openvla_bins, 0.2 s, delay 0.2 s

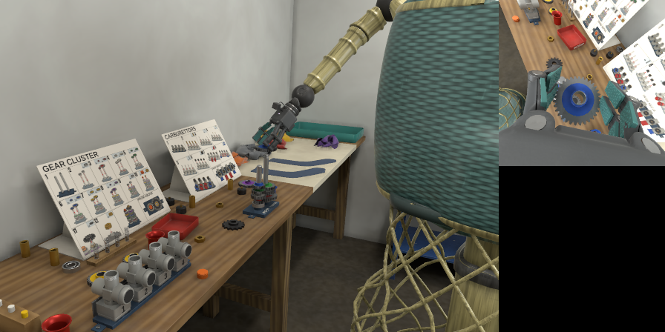R 54 -90 1529, -65 76 -7, -40 -26 88, 77. Base. Camera 601, 2 -96 -28

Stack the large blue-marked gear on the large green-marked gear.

128 135 130 128 128 128 152 128 128 128
